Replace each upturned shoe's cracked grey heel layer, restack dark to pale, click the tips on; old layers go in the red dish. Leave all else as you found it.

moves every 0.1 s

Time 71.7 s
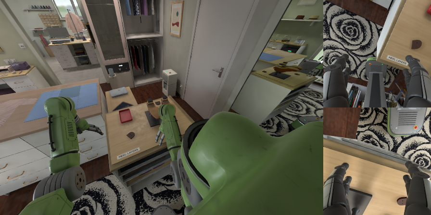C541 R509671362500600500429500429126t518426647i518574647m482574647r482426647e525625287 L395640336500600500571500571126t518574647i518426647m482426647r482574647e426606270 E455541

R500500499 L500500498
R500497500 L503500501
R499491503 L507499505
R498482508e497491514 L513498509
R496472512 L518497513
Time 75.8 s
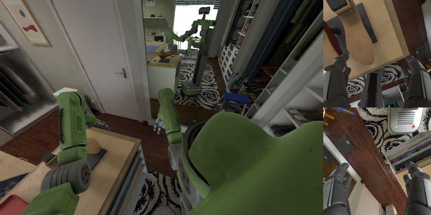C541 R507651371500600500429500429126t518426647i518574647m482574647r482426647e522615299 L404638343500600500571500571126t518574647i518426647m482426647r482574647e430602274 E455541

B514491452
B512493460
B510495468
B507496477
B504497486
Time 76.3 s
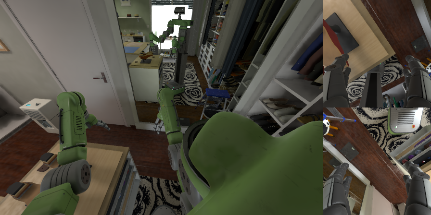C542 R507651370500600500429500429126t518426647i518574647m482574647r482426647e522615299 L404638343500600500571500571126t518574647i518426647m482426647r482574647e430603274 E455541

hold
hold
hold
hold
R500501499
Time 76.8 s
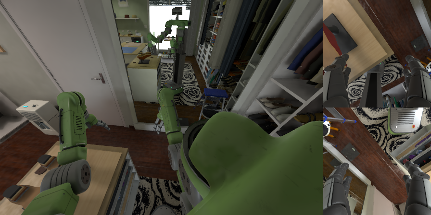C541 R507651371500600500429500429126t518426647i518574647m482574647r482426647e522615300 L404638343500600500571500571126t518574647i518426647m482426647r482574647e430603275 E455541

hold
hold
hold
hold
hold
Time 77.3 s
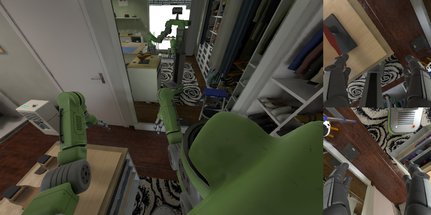C541 R507651371500600500429500429126t518426647i518574647m482574647r482426647e522615299 L404638343500600500571500571126t518574647i518426647m482426647r482574647e430602274 E455541

R500503498 L500503498
R500509499e499505502 L500509498e499504502
R500517499e499513502 L500516498e499513502
R500523499e499519502 L500523498e499518501
R500527499e499522502 L500526499e500518501
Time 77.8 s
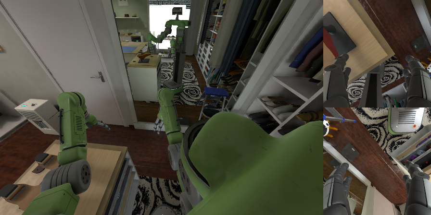C541 R507651371500600500429500429126t518426647i518574647m482574647r482426647e522616299 L404639343500600500571500571126t518574647i518426647m482426647r482574647e430603274 E455541

R500524498e499520502 L500524499e499517501
R500522498e499518502 L500522498e499517502
R500522498e499518502 L500521498e499517501
R500522498e499518502 L500522498e499517501
R500521499e499518502 L500521498e499517502
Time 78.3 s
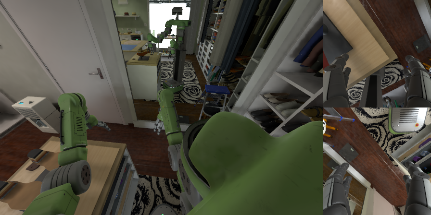C541 R507653371500600500429500429126t518426647i518574647m482574647r482426647e522618299 L404640343500600500571500571126t518574647i518426647m482426647r482574647e430604274 E455541

R500521499e499518502 L501521498e499517502
R500519499e499516502 L501520498e499516502
R500515498e499512502 L500514498e499513502
L500507498e499506503
hold
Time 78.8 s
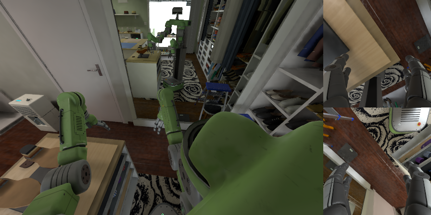C541 R507651371500600500429500429126t518426647i518574647m482574647r482426647e522615299 L404638343500600500571500571126t518574647i518426647m482426647r482574647e430603274 E455541

hold
R500501499
hold
hold
E512501
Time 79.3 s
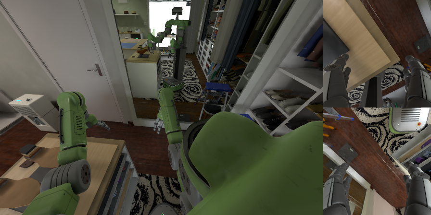C541 R507651371500600500429500429126t518426647i518574647m482574647r482426647e522615300 L404638343500600500571500571126t518574647i518426647m482426647r482574647e430603275 E455541

E536503
E569506
E601509
E626511
E641513
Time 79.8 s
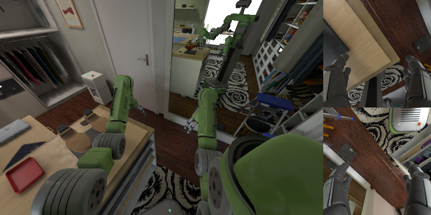C543 R560650359500600500408500461126t518426647i518574647m482574647r482426647e547614287 L454637372500600500592500539126t518574647i518426647m482426647r482574647e453602298 E477543

E644513
L499500499 E634512
E612510
R499501499 E581507
hold
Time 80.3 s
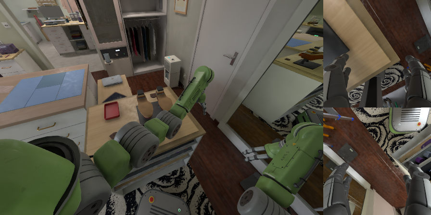C547 R631649290500600500405500530126t518426647i518574647m482574647r482426647e574613243 L559636369500600500595500470126t518574647i518426647m482426647r482574647e510600314 E517547

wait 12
Le501496501
Le501496501
Le498483498
Le497478497
Le496473496
Le495467495
Le494461494
Lt500498500i500502500m500502500r500498500e493455493
L497495500500499500500t500493500i500507500m500507500r500493500e492450493
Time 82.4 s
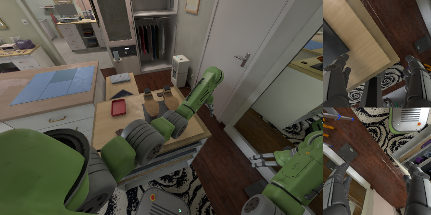C547 R633649284500600500406500534126t518426647i518574647m482574647r482426647e575613240 L565636366500600500594500466126t518574647i518426647m482426647r482574647e513600313 E520547

L494488501500498500500t500488500i500512500m500512500r500488500e500492504
L486477503501495499500t500489500i500511500m500511500r500489500
L480471506500494499500t500491500i500511500m500511500r500489500
L468467511500492500500t500494500i500511500m500511500r500489500
L454471513500490500500t500495500i500511500m500511500r500489500
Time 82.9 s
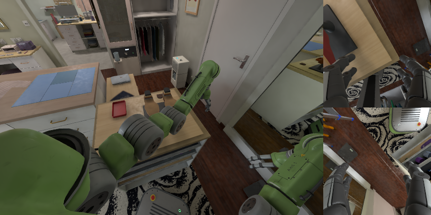C547 R633653284500600500406500534126t518426647i518574647m482574647r482426647e574616240 L560630370500600499596500473102t518560647i518441647m482441647r482559647e511595317 E520547

L443478513502489499500t500495500i500511500m500511500r500489500
L435487511504489497500t500494500i500511500m500511500r500489500
L430493507504490497500t500492500i500511500m500511500r500489500
L429493504503491498500t500492500i500512500m500512500r500489500
L430492503502491500500t500491500i500510500m500510500r500490500
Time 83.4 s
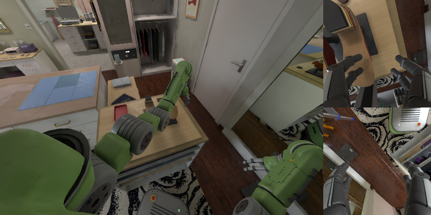C547 R633667284500600500406500534126t518426647i518574647m482574647r482426647e574626239 L530639387501600500600499494074t518549647i518459647m482459647r482541647e494607323 E520547

L431491504499490501500t500491500i500505500m500505500r500495500
L435491507497490502500t500491500i500503500m500503500r500496500
L438494511497490502500t500495500
Re502499502 L440497515498490501500t500493499i500514497m500514497r500485497e473492512
Re504512503 L444499520499491501500t500499500i500501500m500501500r500499500e475496518
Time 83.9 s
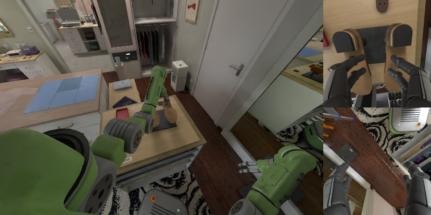C547 R634678284500600500406500534126t518426647i518574647m482574647r482426647e573633239 L496647396501600500599499513055t518538647i518467647m482467647r482533647e477614326 E520547

Re505517504 L452501520500492501500t500493499i500508499m500508499r500493499e479497521
Re505512504 L461499518500493501500t500499500i500494501m500494501r500507501e483496519
Re505506504 L471499512500495500500e488494513
Re504501503 L482498507e492494508
Re503498503 L491499502501499501500e497495505
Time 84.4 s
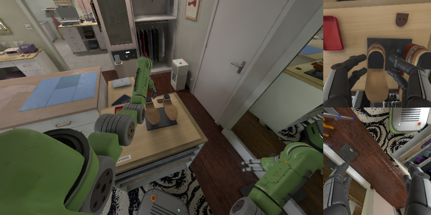C547 R634670284500600500406500534126t518426647i518574647m482574647r482426647e575632239 L477639404501600499597499524051t518534646i518467646m482467646r482533646e468605332 E520547

Re504506504 L497500499e499471494
Le500471493
Le499471493
Le499471493
Le499471493
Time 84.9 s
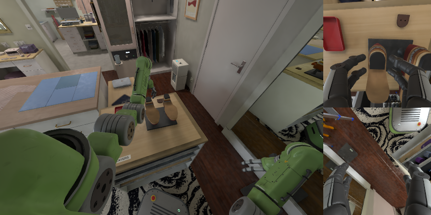C547 R633669284500600500406500534126t518426647i518574647m482574647r482426647e575634240 L476639405500600500597500524052t518534646i518466647m482466647r482534647e467605333 E520547

Le499471493
Le499471494
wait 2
L500505496
L501511494t500497500i500503500m500503500r500497500
L501513495t500495500i500505500m500505500r500495500
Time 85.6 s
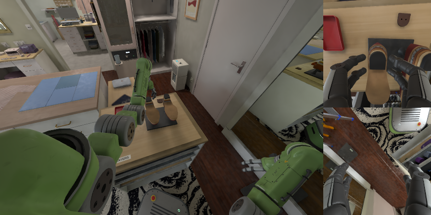C547 R634669284500600500406500534126t518426647i518574647m482574647r482426647e575634240 L476641403500600500597500524052t518534646i518466647m482466647r482534647e468608331 E520547

L501511497500501499500
L500507498t500495500i500505500m500505500r500495500
L499503499500500500500t500495500i500505500m500505500r500495500
Lt500495500i500505500m500505500r500495500
Lt500501500i500505500m500501500r500500499
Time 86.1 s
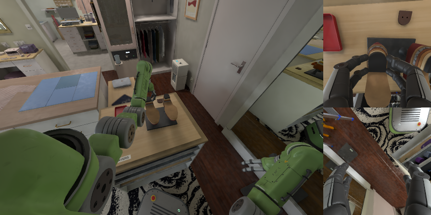C547 R633669284500600500406500534126t518426647i518574647m482574647r482426647e575634240 L476644403500600500597500524038t518527647i518473647m482472647r482529647e468609331 E520547

Lt500495499i500507498m500507498r500493498
Lt500484495i500522492m500523492r500477492
L500501499t500473490i500534484m500536484r500463485
Lt500471487i500538481m500540481r500459481
Lt500472488
Lr500461482
Lt500474489
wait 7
Le500498502
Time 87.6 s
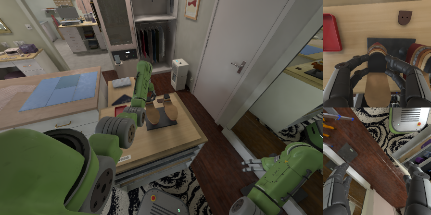C547 R633669284500600500406500534126t518426647i518574647m482574647r482426647e575634240 L476644403500600500597500524033t519525646i518476646m482474646r482527646e468609330 E520547

hold
Le500483498
Le500478496
Le499473495
Le499468493
Le499462492
Le499456490
Le499449489
L499497498e499445489
L499492498
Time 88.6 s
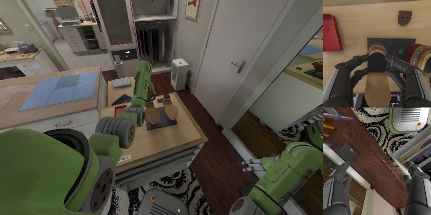C547 R634669284500600500406500534126t518426647i518574647m482574647r482426647e575633240 L476643403500600500597500523033t519525646i518476646m482474646r482527646e468609331 E520547

L499488498e499439489
L499484499
L497479496e498435488
L494479493
L486491484
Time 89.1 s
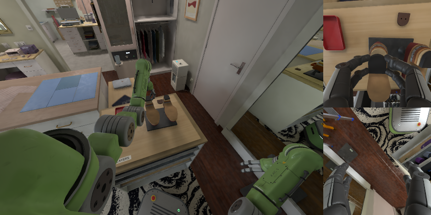C547 R633672284500600500406500534126t518426647i518574647m482574647r482426647e575636240 L475641403500600500597500524029t519523645i518478645m482474646r482527646e467608331 E520547

L478495480t499480492i500530487m500535485r500465485
L470502471t499483494i500525490m500530488r500469488
L463501463498499500500t499484494i500524491m500529489r500470489
Re505516504 L462507458t499482493i500528489m500532487r500468487e483474460
L457515452t499480492i500529487m500534485r500466485e481481458
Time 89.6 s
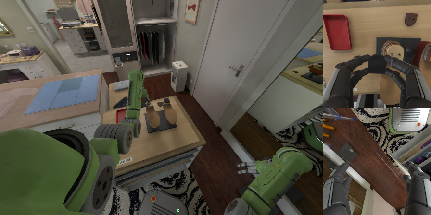C547 R634681284500600500406500534126t518426647i518574647m482574647r482426647e575643240 L466651397501600506597498524029t519523645i518478645m482474646r482527646e462622322 E520547

L450532446t499484494i500525490m500530488r500470489
L441555439
Re500491500 L434578433493498500500e472558444
Re500494501 L464570460t500481493i500527489m500532487r500467487e488545467
Re502500502 L486557489t500480492i500529487m500534485r500466485e497532490
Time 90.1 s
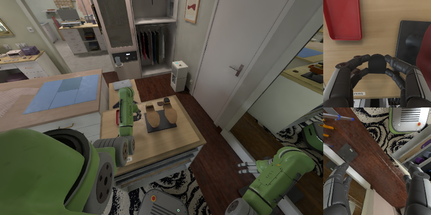C547 R634678284500600500406500534126t518426647i518574647m482574647r482426647e575640240 L448675379501600500597499526029t519523645i518478645m482474646r482527646e455637307 E520547

Re503501503 L492554494t500483494i500526490m500531488r500469488e498529491
Re503503503 L496548496t499480492i500529487m500534485r500465485e499527492
L497538496500499501500t499477491i500533485m500538483r500462483e499524494
L497527496t499476490i500534483m500539481r500460481e500513495
L498517497t499483494i500525490m500530488r500470488e501503496
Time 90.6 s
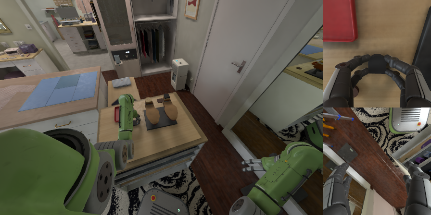C547 R633669284500600500406500534126t518426647i518574647m482574647r482426647e575634240 L445687377500600499596500526029t519523645i518478645m482474646r482527646e453641302 E520547

L499509498t500493498i500512497m500514497r500486497e501440493
Lt500501500i500500501m500500501r500500501e501441494
Lt500501500i500499500m500499500r500501500e501441495
Lt500501500i500499500m500499500r500501500e501441495
Lt500501500i500498499m500499499r500501499e501441495
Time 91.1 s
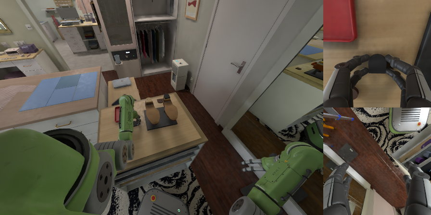C547 R634669284500600500406500534126t518426647i518574647m482574647r482426647e575634240 L445688377500600500596500526034t519525646i518475646m482471647r482530647e454641301 E520547

Lt500503499i500497499m500497499r500503499e501441495
L499503499t499507500i500492500m500494500r500505500e501441495
Lm500495500e501441495
Lt499505501m500498500r500502500e501441495
Le501441495
Li500499501r500499500e501441495
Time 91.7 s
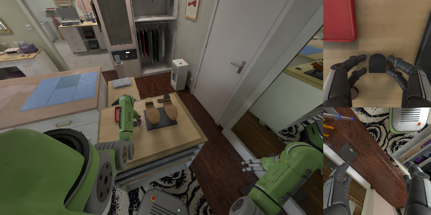C547 R634669284500600500406500534126t518426647i518574647m482574647r482426647e575634240 L445688377500600500596500526050t518533646i518467646m482467646r482534646e454641301 E520547

Le501441495
Le501441495
Le501441495
Le501441495
Le501441495
Le501441495
Le501441495
Le501441495
Le501441495
Le501441495
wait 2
L500496499
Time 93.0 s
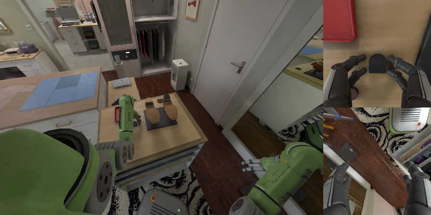C547 R634669284500600500406500534126t518426647i518574647m482574647r482426647e575634241 L445688377500600500596500526050t518533646i518467647m482467646r482533646e454641302 E520547

L500490500
L500491500
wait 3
Le500499502
Le500499502
L499501500e500499502
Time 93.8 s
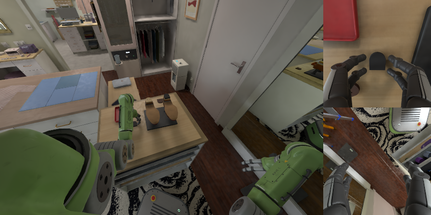C547 R634669284500600500406500534126t518426647i518574647m482574647r482426647e575634240 L445685377500600500596500526050t518533646i518467647m482467646r482533646e454641302 E520547

Le500499502
hold
Le501474497
Le501468496
Le501463495
Le501457494
Le501450494
Le501443493
L500500499t500502500i500499499m500499500r500501500e501443493
L501488500t500507500i500494499m500494500r500506500
L502471501i500494500
L505457504
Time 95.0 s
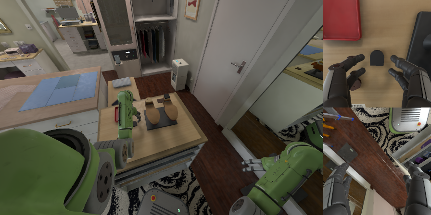C547 R634669284500600500406500534126t518426647i518574647m482574647r482426647e576634240 L445678377500600500596500526059t518538646i518463646m482463646r482537646e454640304 E520547

L509448507500501500500
L512443511i500499500
L513440509e505427515
L522433515e508414523
L535416527494501499500e514397534
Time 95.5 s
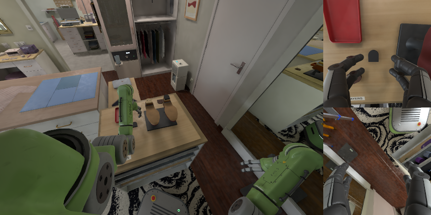C547 R634672284500600500406500534126t518426647i518574647m482574647r482426647e575635240 L448667380500600505597499525063t518540646i518461647m482461646r482539646e454637307 E520547

L552408541e522389549
L571404557
L587403570
L600402581
Re501497501 L575437553495502500500e537420561
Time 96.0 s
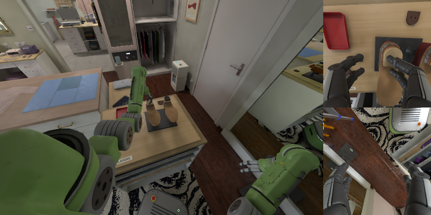C547 R634675284500600500406500534126t518426647i518574647m482574647r482426647e576638240 L473646402500600500597500524058t518534646i518461647m482461646r482539646e465617327 E520547

Re503508502 L534491517e514425505
L509504505e503444491
Le501445487
Le500455484
L500501497e500456484
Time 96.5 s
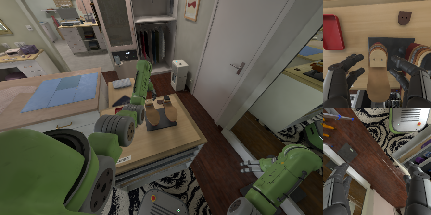C547 R634673284500600500406500534126t518426647i518574647m482574647r482426647e575638240 L476644404500600497597500524063t518540646i518461647m482461646r482539646e468607332 E520547

Le500455484
Le500454485
Le500454485
Le500454485
Le500454485
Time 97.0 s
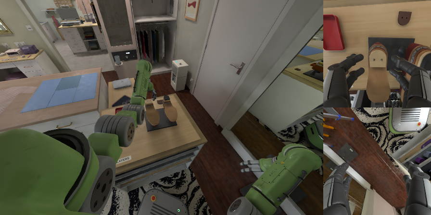C547 R633673284500600500406500534126t518426647i518574647m482574647r482426647e575638240 L476644404500600497597501524063t518540646i518461647m482461646r482539646e467607332 E520547

Le500454485
Le500454485
hold
hold
L501506499e501506502
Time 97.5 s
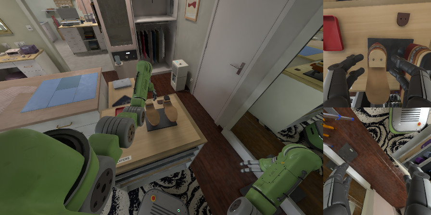C547 R634673284500600500406500534126t518426647i518574647m482574647r482426647e575637240 L476644404501600500597499524063t518540646i518461647m482461646r482539646e468609331 E520547

L500512499
L500519499
L500520500t500497500i500503500m500503500r500497500
L500520499t500495500i500505500m500505500r500495500
L500513499501499500500
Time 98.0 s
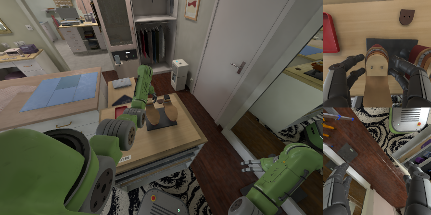C547 R634671284500600500406500534126t518426647i518574647m482574647r482426647e576636240 L477651404500600500597500524059t518537646i518463647m482463646r482537646e468611330 E520547

L500507499t500495500i500505500m500505500r500495500
Lt500495500i500505500m500505500r500495500
L500500499i500505500m500500501r500495500
Lt500496500i500505500m500499500r500501500
Lt500495500i500501500r500501500
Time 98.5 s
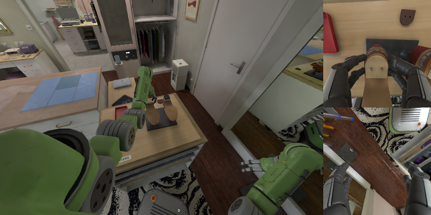C547 R634671284500600500406500534126t518426647i518574647m482574647r482426647e575636240 L477653404500600500597499524047t518531646i518468647m482465647r482533647e468612329 E520547

Lt500495499i500508498m500510498r500491498
Lt500489497i500518495m500519496r500481496
Lt500484495i500526492m500526493r500475493
hold
Lm500524494
hold
Li500523493
L501500499
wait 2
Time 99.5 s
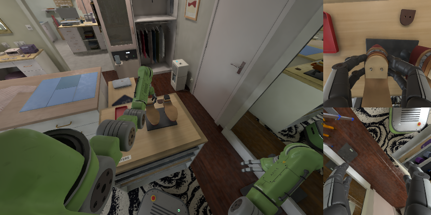C547 R634671284500600500406500534126t518426647i518574647m482574647r482426647e576636240 L477653404500600500597499525043t518529646i518470646m482467646r482532646e468612329 E520547

L501494498
L501488498
L501481499
L500476498500500501500
L498479496
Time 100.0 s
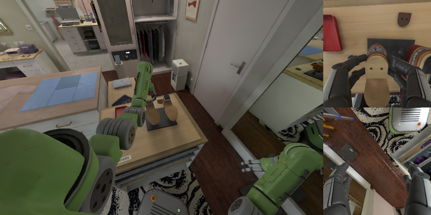C547 R634671284500600500406500534126t518426647i518574647m482574647r482426647e576636240 L477644404500600501597500525043t518529646i518470646m482467646r482532646e468610331 E520547

L495485493
L487491487
L477497480
L468502471
L462504462
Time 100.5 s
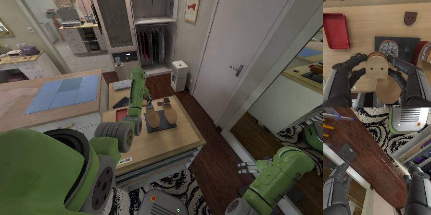C547 R634681284500600500406500534126t518426647i518574647m482574647r482426647e574642239 L466652396500600505597499525043t518529646i518470646m482467646r482532646e463621324 E520547

Re505512504 L462509458496499500500e483489464
L457519453e481490458
L450537446
Re500492501 L443560439494498501500e474552447
Re501496501 L469556462e489533472
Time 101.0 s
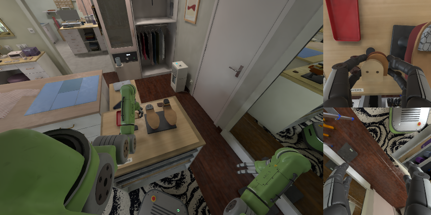C547 R633682284500600500406500534126t518426647i518574647m482574647r482426647e575645240 L450670380499600502597500526043t518529646i518470646m482467646r482532646e455636307 E520547

Re501500501 L486553487497500499500e496529491
Re503501503 L491551493e497530492
Re504503503 L494541496500499500500e498526494
L496530497e499522496
L497519496e499512496
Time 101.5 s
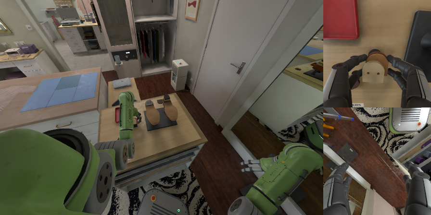C547 R634672284500600500406500534126t518426647i518574647m482574647r482426647e576637240 L447680377500600500596500527043t518529646i518470646m482467646r482532646e454641303 E520547

L498509496
L498504497e501452490
Le501452492
Le501452493
hold
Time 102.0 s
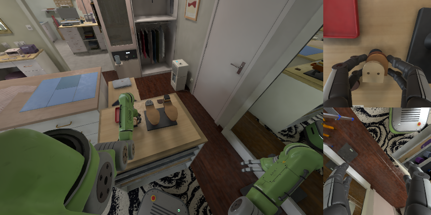C547 R634671284500600500406500534126t518426647i518574647m482574647r482426647e576637241 L446682376500600500596499527043t518529646i518470646m482467646r482532646e454641302 E520547

hold
L499502500e500505504
L498506500
L497512500
L498513501
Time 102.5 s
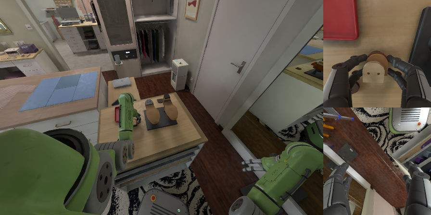C547 R634669284500600500406500534126t518426647i518574647m482574647r482426647e576635241 L445684377500600500596500527043t518529646i518470646m482467646r482532646e454641302 E520547

L499513500t500489497i500518496m500518496r500482496
L500508500t500496499i500506499m500506499r500494499
Lt500501500i500499500m500499500r500501500
Lt500501500i500499500m500499500r500501500
Lt500502500i500499500m500498500r500502500
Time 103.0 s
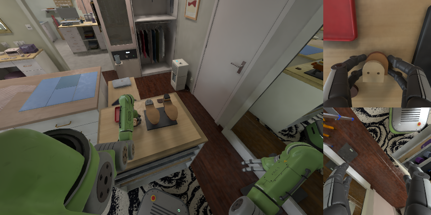C547 R634669284500600500406500534126t518426647i518574647m482574647r482426647e576635241 L445686377500600500596500527047t518531646i518468646m482465646r482534646e454641302 E520547

Lt500502500i500498500m500498500r500502500
Lt500507500i500494500m500495500r500506500
Li500493500m500495500
Li500495500m500497500r500503500
Li500498500m500500501
Lm500501500
hold
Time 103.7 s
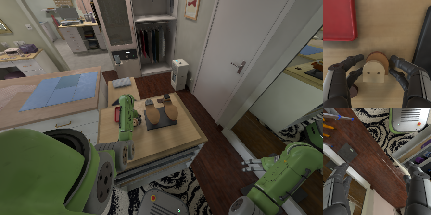C547 R634669284500600500406500534126t518426647i518574647m482574647r482426647e576635241 L446686377500600500596500527060t518538646i518462646m482462646r482539646e454641302 E520547

hold
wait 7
L499497496500501500500t500501500i500499500m500499500r500501500e500507502
L498492492t500500501i500501500m500501500r500499500
L498489491500501500500
L498489493t500499500
